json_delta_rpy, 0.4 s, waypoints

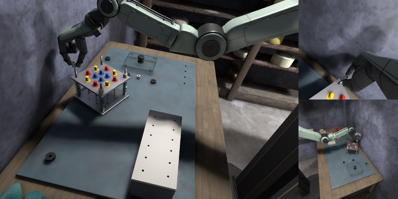R 894 55 1072, 6 1 -100, 99 8 6, 3, tips 21 40 149, 21 72 150, 8 53 78, -14 51 69. Base. Camera 547 664 1493, 5 -75 -66, -98 -17 12

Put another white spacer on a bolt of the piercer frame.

{"arm": {"position": {"x": -0.7, "y": 0.4, "z": -10.2}, "grip": 0.00, "thumb": {"thumb_x": 0.5, "thumb_y": 7.1, "thumb_z": -2.0}, "index": {"index_x": 0.9, "index_y": -6.3, "index_z": -2.2}, "middle": {"middle_x": -0.1, "middle_y": -0.5, "middle_z": 0.6}, "ring": {"ring_x": 0.0, "ring_y": 0.0, "ring_z": -0.1}}}
